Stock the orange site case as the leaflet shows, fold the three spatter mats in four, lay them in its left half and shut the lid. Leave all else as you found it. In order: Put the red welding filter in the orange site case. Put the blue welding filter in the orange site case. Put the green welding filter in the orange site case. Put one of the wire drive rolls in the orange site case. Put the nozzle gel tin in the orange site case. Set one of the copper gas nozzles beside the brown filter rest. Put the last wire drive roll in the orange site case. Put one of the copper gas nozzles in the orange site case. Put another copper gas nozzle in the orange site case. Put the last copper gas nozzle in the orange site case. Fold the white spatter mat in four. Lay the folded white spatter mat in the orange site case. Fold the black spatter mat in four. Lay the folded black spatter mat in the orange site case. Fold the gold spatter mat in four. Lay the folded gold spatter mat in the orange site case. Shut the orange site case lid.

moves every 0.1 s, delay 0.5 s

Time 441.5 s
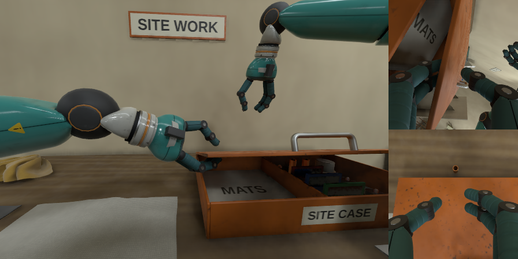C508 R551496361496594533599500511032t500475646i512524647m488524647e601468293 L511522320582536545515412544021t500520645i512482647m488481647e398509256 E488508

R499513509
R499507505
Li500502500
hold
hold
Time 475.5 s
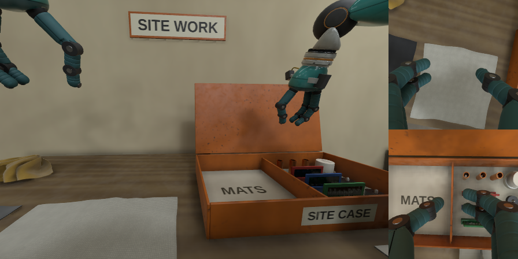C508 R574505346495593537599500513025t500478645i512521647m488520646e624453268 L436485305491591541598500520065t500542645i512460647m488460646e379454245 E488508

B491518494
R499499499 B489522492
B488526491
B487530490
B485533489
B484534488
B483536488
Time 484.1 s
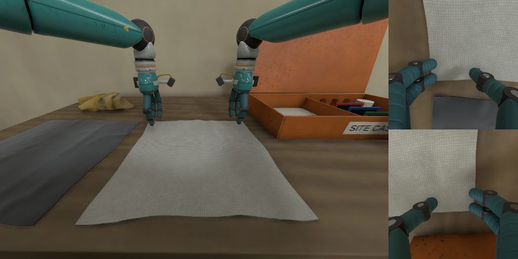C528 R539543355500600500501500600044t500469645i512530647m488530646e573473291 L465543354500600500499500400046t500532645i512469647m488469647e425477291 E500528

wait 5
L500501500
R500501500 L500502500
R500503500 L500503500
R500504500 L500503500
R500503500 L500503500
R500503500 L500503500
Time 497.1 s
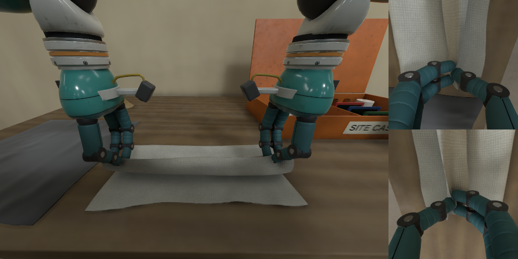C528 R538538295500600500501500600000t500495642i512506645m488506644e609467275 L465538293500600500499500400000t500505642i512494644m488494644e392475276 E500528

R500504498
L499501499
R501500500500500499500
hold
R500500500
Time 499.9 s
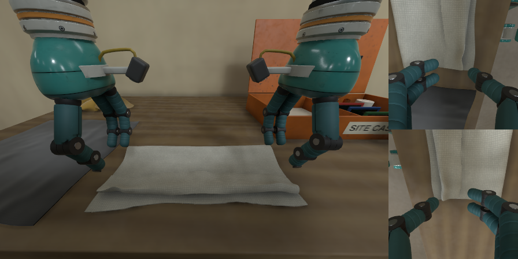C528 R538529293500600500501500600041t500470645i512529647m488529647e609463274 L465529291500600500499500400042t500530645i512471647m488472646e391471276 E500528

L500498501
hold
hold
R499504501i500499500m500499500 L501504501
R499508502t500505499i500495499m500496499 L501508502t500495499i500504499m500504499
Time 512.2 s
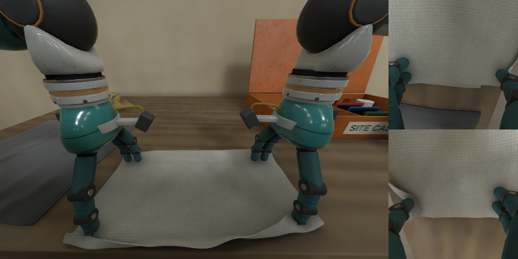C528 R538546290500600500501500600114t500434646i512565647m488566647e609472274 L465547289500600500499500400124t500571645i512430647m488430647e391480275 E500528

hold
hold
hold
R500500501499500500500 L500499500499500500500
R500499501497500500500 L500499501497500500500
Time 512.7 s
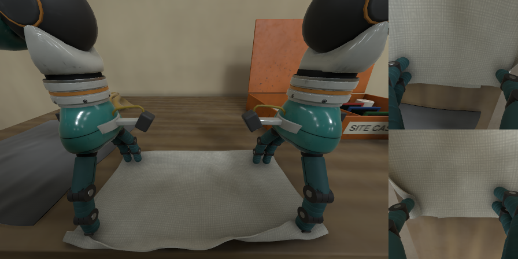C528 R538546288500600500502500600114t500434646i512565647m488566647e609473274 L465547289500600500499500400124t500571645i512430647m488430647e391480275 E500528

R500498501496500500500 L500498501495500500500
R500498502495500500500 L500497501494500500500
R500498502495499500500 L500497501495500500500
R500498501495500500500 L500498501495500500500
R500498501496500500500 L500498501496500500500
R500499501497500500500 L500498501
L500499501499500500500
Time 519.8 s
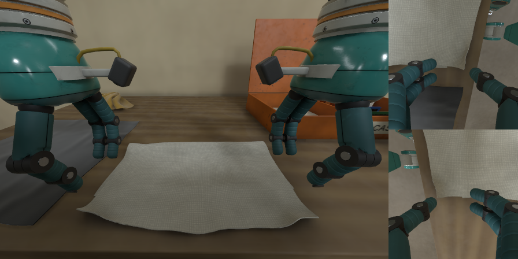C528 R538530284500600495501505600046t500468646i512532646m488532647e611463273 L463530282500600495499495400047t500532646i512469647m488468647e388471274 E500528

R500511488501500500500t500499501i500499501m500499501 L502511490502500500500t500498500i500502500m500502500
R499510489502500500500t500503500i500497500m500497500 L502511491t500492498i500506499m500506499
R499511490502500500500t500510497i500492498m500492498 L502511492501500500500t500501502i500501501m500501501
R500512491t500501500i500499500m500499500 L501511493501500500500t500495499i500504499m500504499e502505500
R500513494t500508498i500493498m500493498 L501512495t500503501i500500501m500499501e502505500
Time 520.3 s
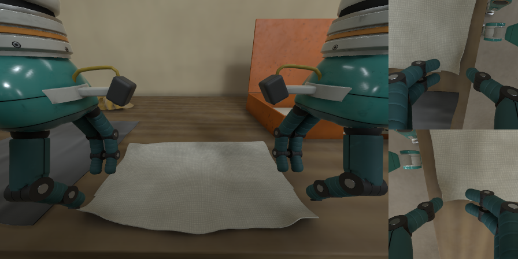C528 R538534280500600497501503600031t500477644i512525646m488525646e611466273 L464534279500600497499497400037t500527645i512473647m488473647e389474274 E500528

R500514497t500495503i500503502m500503502 L501513498i500499501m500499501
R500513499i500502501m500502501 L500513500
R500511500t500494502 L500510500
R500508500 L500507500
R500506500 L500506500
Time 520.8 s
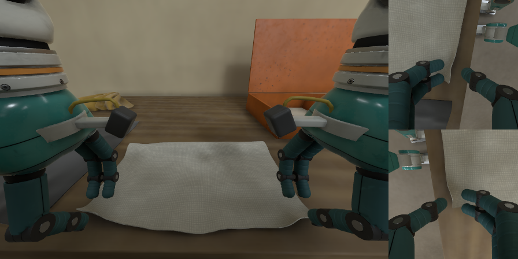C528 R538540274500600500501500600019t500483643i512520645m488519645e611470273 L465540274500600499499499400024t500520645i512479646m488479646e389478274 E500528

hold
hold
hold
hold
hold
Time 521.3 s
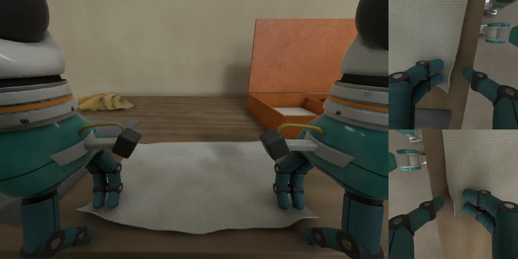C528 R538547273500600499501501600026t500478645i512522646m488521646e611474272 L465546274500600499499499400027t500522645i512478647m488478647e390482273 E500528

R500501500 L499501500
R500502500 L500502500
R500503500 L500503500
R500503500m500500501
R500503500500500500500i500500501m500501501
L500503499
Rt500502500m500500501 Lt500499500i500501500m500501500
Rt500510497i500494499m500494499 Lt500491497i500507498m500507498
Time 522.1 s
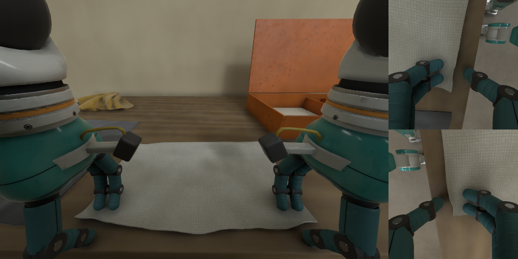C528 R538547274500600500501500600026t500477645i512521646m488521646e611475272 L465547274500600500499500400027t500522645i512479647m488479646e390482273 E500528

Rt500502499i500499500m500499500 L500502499t500498500i500502500m500501500
Rt500510497i500492498m500493498 Lt500490497i500508498m500508498
Rt500497502i500501501m500501502 Lt500502502i500499501m500499501
Rt500503500i500498500m500498500 L500502500t500496499i500503499m500503499
Rt500511496i500491498m500491498 Lt500502502i500500502m500499502
Rt500522490i500484494m500484494 L500502500t500496499i500502500m500502500
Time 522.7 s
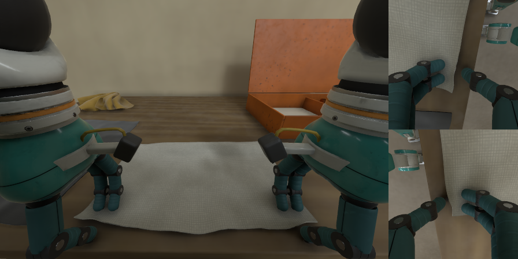C528 R538547274500600501501499600022t500480645i512520646m488519646e611475272 L465547274500600500500500400023t500520644i512480646m488480646e390483273 E500528

Rt500517492i500486495m500487496 L500502499t500489496i500508498m500508498
R500502500t500506498i500493498m500494499 Lt500483492i500513495m500512495
Rt500499502i500498500m500500501 Lt500489495i500509497m500509497
Rt500497503i500500501m500502501 L500501500t500497500i500503500m500503500
Rt500496503i500501502m500503502 L500502500t500500501i500501501m500500501
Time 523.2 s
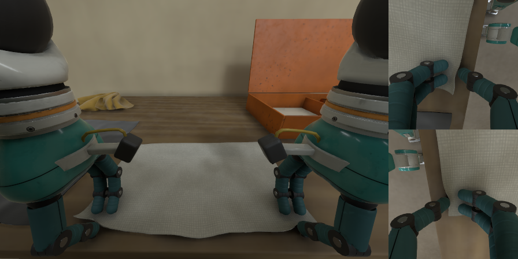C528 R538548274500600500501500600005t500490642i512513645m488512644e611475272 L465548274500600500499500400014t500516644i512485645m488485645e390483273 E500528

Rt500496502i500502502m500503502 Lt500502502i500499501m500499501
R500503500t500496502m500504502 Lt500503502i500499501m500498502
Ri500503502 Lt500503502i500498502
R501503500t500498501m500504502 Lt500501501
Rt500496501i500504502m500505502 Lt500501501
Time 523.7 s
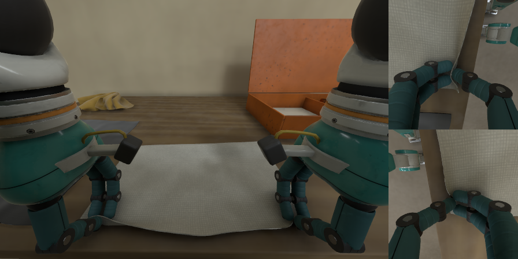C528 R538548274499600500501500600000t500495641i512507643m488507643e611476272 L465548274500600499499499400000t500507641i512491644m488491643e390483273 E500528

Rt500498501m500504502 Lt500496499i500502500m500501500
R501502500t500504499i500500501m500500501 L500502500t500490496i500507498m500506498
Rt500510496i500495499m500496499 Lt500488494i500508497m500508497
Rt500512495i500493498m500493498 Lt500490495m500507498
Rt500518490i500487494m500487494 Lt500483491i500513495m500512496
Rt500517490i500486493m500487494 Lt500481489i500515493m500513494
R500502500i500488494 Lt500480489m500514494
Ri500489495m500488495 L500503500i500515493
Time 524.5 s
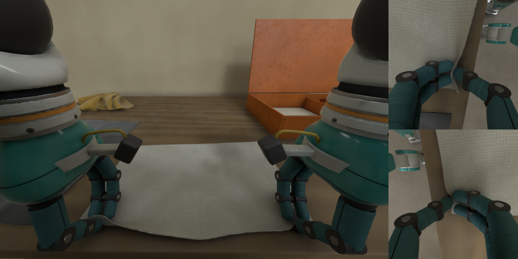C528 R538548274499600500501500600000t500491644i512507644m488508644e611476272 L465548274501600500499500400000t500508644i512492644m488492644e390483273 E500528

R500502500t500513492 Lt500480488
R500503500m500488495
hold
R500500500t500493505i500505504m500504504 L500500500
Rt500495505i500503504m500502504
Ri500501503
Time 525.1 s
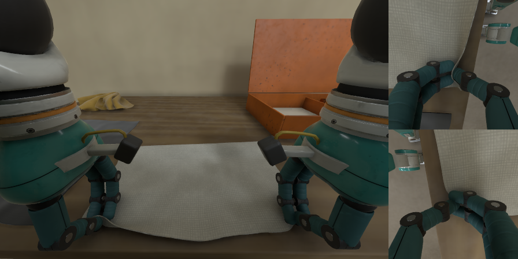C528 R538548274500600500501500600000t500500640i512501643m488503643e611476272 L465548274500600500499500400000t500506643i512493644m488494644e390483273 E500528

Rt500500502i500499502m500499502
Rt500502502i500498502m500498502
Rm500497501
Rt500507497i500495498m500495498
Rt500518490i500486493m500487493
Rt500526483i500480488m500480489
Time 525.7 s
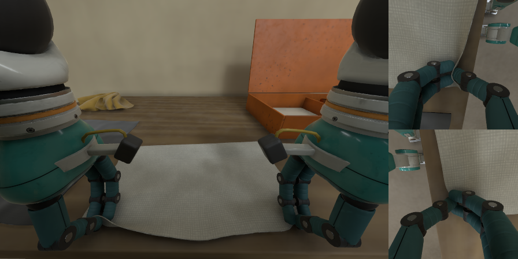C528 R538548274500600500501500600000t500496644i512502645m488503645e611475272 L465548274500600499499499400000t500506643i512494644m488494644e390483273 E500528

Rm500480489
hold
Rm500482490
hold
R500502500
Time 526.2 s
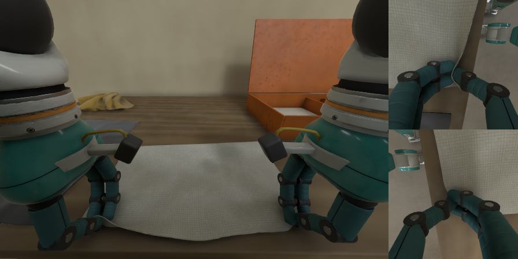C528 R538547274500600500501500600000t500498645i512500646m488501646e611475272 L465548274500600499499499400000t500506643i512494644m488494644e390483273 E500528

R500501500
R500498499
R500495499
R500494500t500518489i500485492m500486492
R500494501t500508495i500493496m500493496
R500495503t500490500i500510500m500509500
R499496505t500489502i500509501m500508501
R499498506t500489502i500511501m500510501
R500499506t500490502m500508501
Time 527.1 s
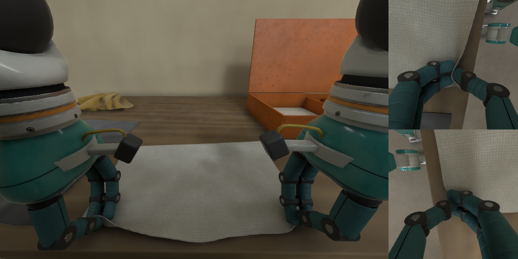C528 R538546274500600500501500600000t500500644i512499646m488500646e611475272 L465548274500600499499499400000t500506643i512494644m488494644e390483273 E500528

R500499506500499500500t500491500i500510500m500510500
R500500506t500492500m500508500
R500500504t500493500i500508500m500508500
R500500503t500490500i500511500m500511500
hold
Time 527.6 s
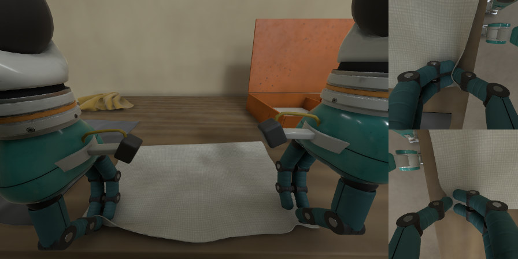C528 R538544276500600500502500600003t500489645i512509646m488509646e611473273 L465548274500600499499499400000t500506643i512494644m488494644e390483273 E500528

hold
hold
Rt500499500
hold
R500502500
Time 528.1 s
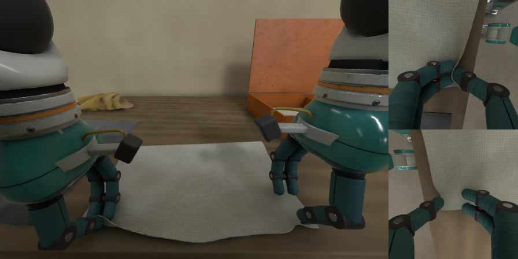C528 R538544278500600500501500600028t500476645i512522646m488522646e611472273 L465548274500600499499499400000t500506643i512494644m488494644e390483273 E500528

R499504499
R499505499
R499506499
R500506500500500499500
R500505500
R499503500
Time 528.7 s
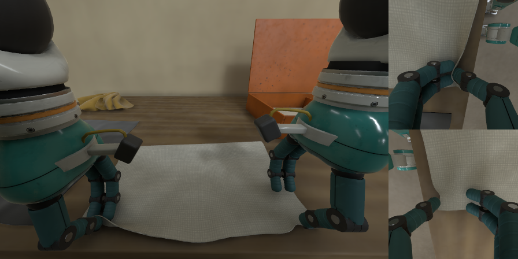C528 R538544278500600500501500600036t500473645i512526646m488526646e611473273 L465548274500600499499499400000t500506643i512494644m488494644e390483273 E500528

hold
hold
hold
R500501500
R500503500
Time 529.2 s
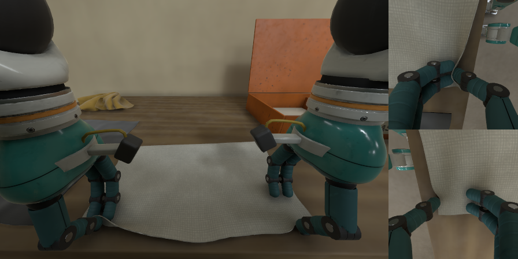C528 R537547278501600500501500600036t500473645i512526646m488526646e610475273 L465548274500600499499499400000t500506643i512494644m488494644e390483273 E500528

R500504500
Rm500501501
Ri500502501
hold
Rm500502501
Rt500502500i500501501m500501501
Rt500505499i500498500m500498500
R500503500t500513496i500491498m500491498
R500503501t500521492i500484496m500484496
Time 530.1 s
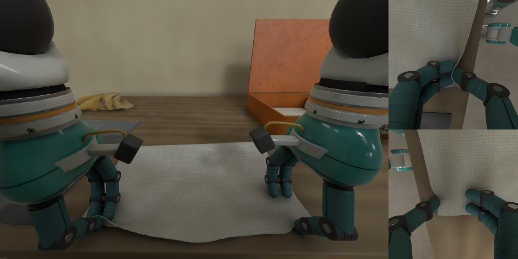C528 R537547278501600501501499600035t500472645i512525646m488525646e610475273 L465548274500600499499499400000t500506643i512494644m488494644e390483273 E500528

R500503501t500523490i500481494m500481494
R500502501t500518493i500484495m500484495
R500501501i500488497m500488497
R500502502t500508498
R500503502t500509497i500489497
Rt500512495i500488496m500489496
R500503502t500513495m500488496
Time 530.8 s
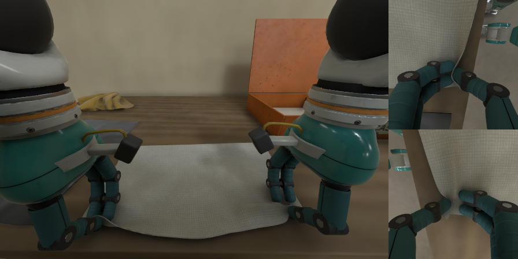C528 R537548279501600500501500600003t500492639i512512643m488512643e610475273 L465548274500600499499499400000t500506643i512494644m488494644e390483273 E500528

Rt500513494i500489495m500487495
R501504503i500488495
R501503503t500514493m500486494
R501503503i500488495
hold
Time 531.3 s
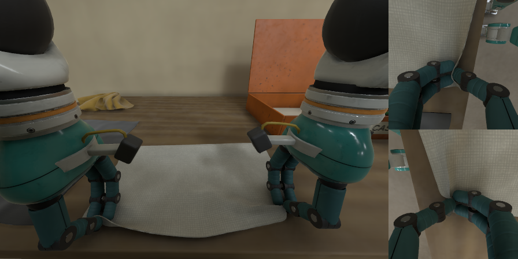C528 R537548279500600500501500600000t500495640i512507643m488509643e609476274 L465548274500600499499499400000t500506643i512494644m488494644e390483273 E500528

Rt500515493i500488495
hold
hold
R501503501t500515492i500487494m500485493
hold
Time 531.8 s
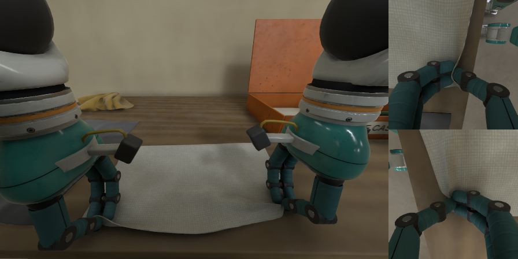C528 R537548280500600500501500600000t500495640i512507643m488508644e609475274 L465548274500600499499499400000t500506643i512494644m488494644e390483273 E500528

hold
R501498502500501500500i500487494 L500495501
R501493502 L500490502
R501486504t500515492i500488495m500485493 L500483504501500500500
R502481506m500484493 L500480506i500515493
R501480508 L500478510m500514493
R500481511t500513493i500491495m500483492 L500480512
R500482513500500501500i500490495 L500480514
R500482514 L500481514
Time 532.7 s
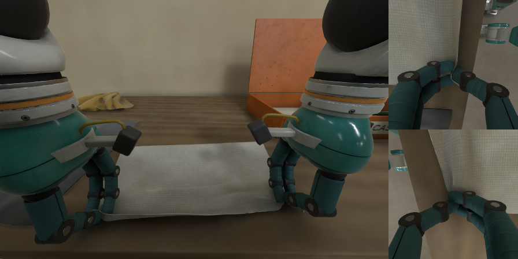C528 R537546280500600500501500600000t500499640i512501641m488508645e610474273 L465545274500600499499499400000t500505643i512494644m488494644e390481273 E500528

R500482513m500483491 L501481514
R500482513t500513492 L500481514
R500483514i500489495m500482491 L500480514
R500483514 L500481514
R500483515 L500482515
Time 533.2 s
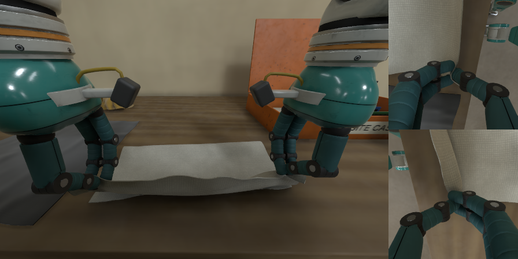C528 R538535286500600500501500600000t500500640i512501642m488507645e610468274 L465533280500600500500500400000t500505643i512494644m488494644e390474275 E500528

R500485515t500514492 L500484517
R499486517 L501485519
R500487519 L501486519
R500488519i500489494m500482491e494491504 L500487520
R500488519 L500487520
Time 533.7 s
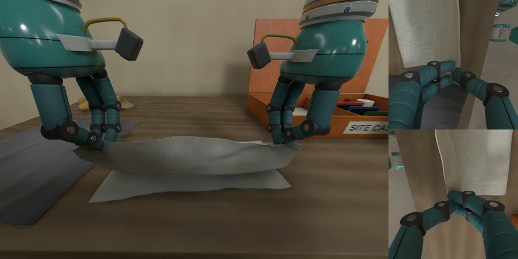C528 R538525294499600500501500600000t500500640i512500643m488507646e610463274 L465523288500600500499500400000t500505643i512494644m488494644e390468276 E500528

R500488519t500515491 L500487520
R500488519i500488494m500482491 L500487520
R500488519 L500487520
R500488519 L500487520501501500500
R500489519 L500489521
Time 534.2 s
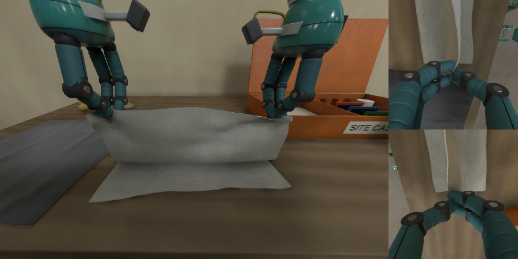C528 R538519302500600500501500600000t500500641i512501643m488506646e607459276 L465516297500600500500500400000t500505643i512494644m488494644e393464278 E500528

R500491520m500482490 L500491521
R500494521501500500500 L500494523
R500497522 L500496524
R500499522 L500498524
R500499522 L500498524e510496505
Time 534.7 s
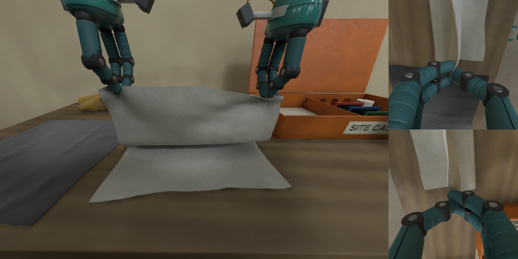C528 R538512313500600500501500600000t500501641i512501643m488505646e604456278 L465508308500600500499500400000t500505643i512494644m488494644e396461280 E500528

R499498522 L500498524e510495505
R500498522 L500498523
R500503520 L500504520
R500508518 L500508518
R500514515 L500515514
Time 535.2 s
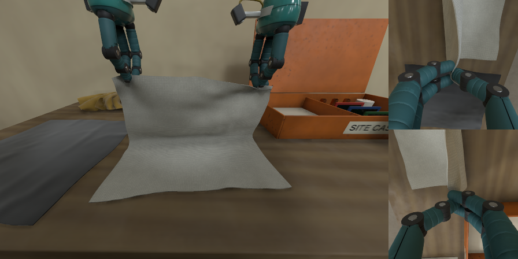C528 R538509325500600500501500600000t500501641i512500643m488505646e599456282 L466505322500600500499500400000t500505643i512494644m488494644e401460283 E500528

R500517511 L500518510
R500516504 L500516500
R500513497 L500512490
R500510487e509501496 L500508482
R500507481 L500506478
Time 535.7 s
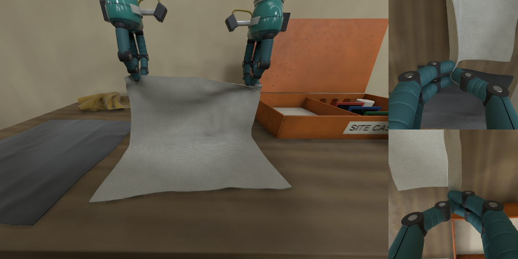C528 R538511336500600500501500600000t500501641i512500643m488505646e592457285 L466507333500600500499500400000t500505643i512494644m488494644e407459286 E500528

R501505478 L500506476
R500506478 L500506476
R500506478 L500507477
R500507478 L500508477
R500507479 L500509478
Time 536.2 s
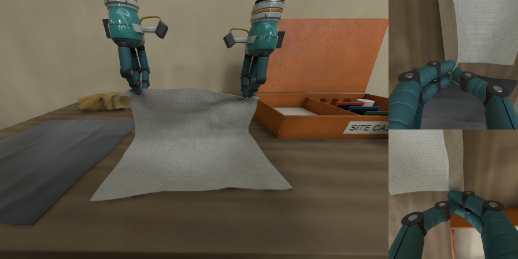C528 R538518334500600500501500600000t500501641i512500643m488505646e593460285 L466514329500600501499501400000t500505643i512494644m488494644e405463286 E500528

R500509479 L500510479
R500510480 L500512479
R500511481 L499513479
R501512481 L499513479499500500500
R500512481 L500512480
